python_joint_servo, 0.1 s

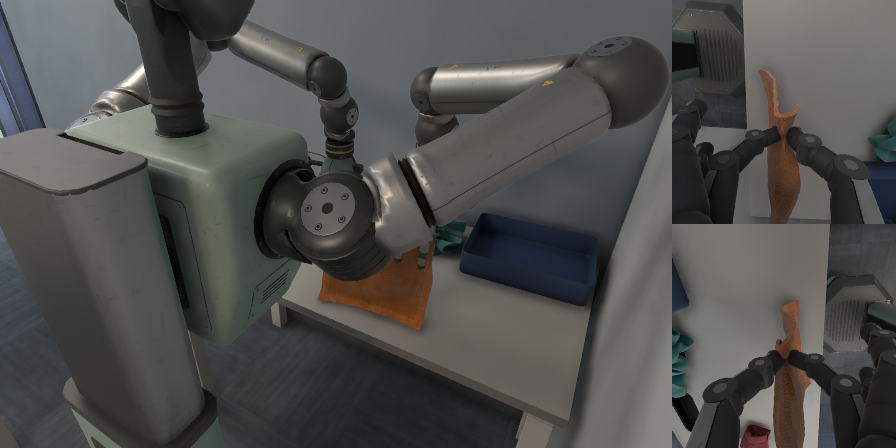R joints 129 46 -120 129 -73 19 -12, 421 -220 225, 1 0 -100, -100 -1 -1, 1, tips 0 -9 145, 23 77 145, 0 10 147, -23 82 143. L joints 119 9 -105 112 -70 23 13, 417 -19 226, 0 0 -100, 100 0 0, 1, tips 0 10 144, 23 -77 145, 0 -9 147, -23 -78 145. Torso joints 679. Base. Camera -317 -473 726, 72 46 -52, 53 -85 -1
right.servo_j([2.250, 0.806, -2.086, 2.253, -1.281, 0.339, -0.201])
right.gripper.move(0.001)
right.move_thumb(0.000, -0.009, 0.145)
right.move_index(0.023, 0.077, 0.145)
right.move_middle(0.000, 0.010, 0.147)
right.move_ring(-0.023, 0.082, 0.143)
left.servo_j([2.079, 0.159, -1.826, 1.949, -1.224, 0.398, 0.227])
left.gripper.move(0.001)
left.move_thumb(0.000, 0.010, 0.144)
left.move_index(0.023, -0.077, 0.145)
left.move_middle(0.000, -0.009, 0.147)
left.move_ring(-0.023, -0.078, 0.145)
torso.move(0.679)
base.move(0.000, 0.000, 0.000)

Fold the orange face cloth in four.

right.servo_j([2.274, 0.819, -2.066, 2.280, -1.301, 0.375, -0.185])
right.gripper.move(0.000)
right.move_thumb(0.000, 0.008, 0.137)
right.move_index(0.023, 0.078, 0.144)
right.move_middle(0.000, -0.016, 0.133)
right.move_ring(-0.023, 0.079, 0.144)
left.servo_j([2.095, 0.164, -1.799, 1.969, -1.237, 0.424, 0.247])
left.gripper.move(0.000)
left.move_thumb(0.000, -0.005, 0.137)
left.move_index(0.023, -0.078, 0.145)
left.move_middle(0.000, 0.017, 0.133)
